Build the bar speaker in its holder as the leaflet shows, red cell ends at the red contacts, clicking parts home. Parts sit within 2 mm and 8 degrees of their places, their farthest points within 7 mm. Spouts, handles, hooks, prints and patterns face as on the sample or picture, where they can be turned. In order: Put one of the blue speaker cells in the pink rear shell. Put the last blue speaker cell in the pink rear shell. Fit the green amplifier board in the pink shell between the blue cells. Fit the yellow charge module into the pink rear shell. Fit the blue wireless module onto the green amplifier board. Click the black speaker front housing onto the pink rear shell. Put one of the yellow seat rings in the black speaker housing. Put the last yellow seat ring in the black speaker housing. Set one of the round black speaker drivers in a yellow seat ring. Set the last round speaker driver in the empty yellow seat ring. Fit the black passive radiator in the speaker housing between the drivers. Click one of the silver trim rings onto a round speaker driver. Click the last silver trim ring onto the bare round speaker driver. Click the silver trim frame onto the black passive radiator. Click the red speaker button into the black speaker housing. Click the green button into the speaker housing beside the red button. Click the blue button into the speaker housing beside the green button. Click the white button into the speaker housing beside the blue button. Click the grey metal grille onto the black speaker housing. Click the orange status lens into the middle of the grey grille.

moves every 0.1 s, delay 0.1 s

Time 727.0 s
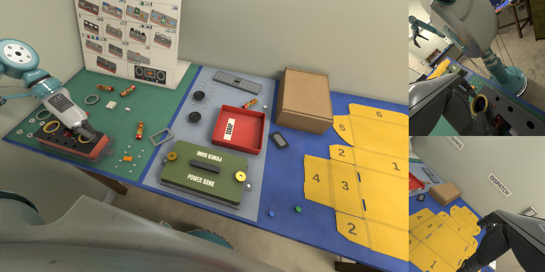C557 R625540250500600500530500595096t515488623i521606624m504606625e627550186 L415605314498600496415501553024t517481607i517427608m506455563e370538271 E518557

L500501500
hold
hold
L500502500
L500504500
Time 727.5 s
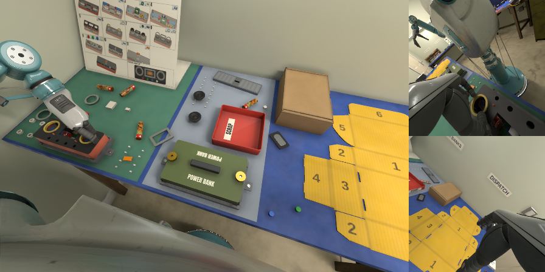C557 R625540250500600500530500595096t515488623i521606624m504606625e627550186 L415606314498600495415501553024t517481607i517427608m506455563e370538272 E518557

L500505500
L500504500
hold
hold
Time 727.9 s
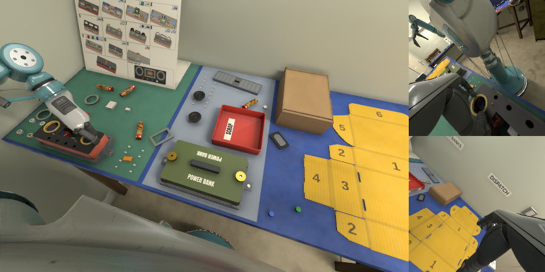C557 R625540250500600500530500595096t515488623i521606624m504606625e627550186 L415607314498600495415501553024t517481607i517427608m506455563e371538272 E518557

L500501500t500496499i500504499
L500500500t500500501i500501500
Lt500501500i500499500
L500500500t499502500i500498500
Lt499503500i500497500
L500499500t499503500i499496500
L500494500t498504501i499496500
L500489500t500503501m500500502
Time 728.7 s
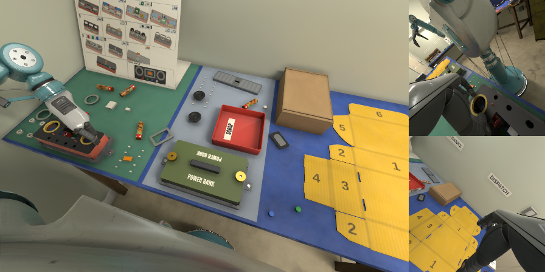C557 R625540250500600500530500595096t515488623i521606624m504606625e627550186 L415607314498600495415501553028t516483607i516424608m506455563e371538272 E518557

L500487500t501501500m500501506
L500487500
L500491500m500500506
Lt500499500m500500506
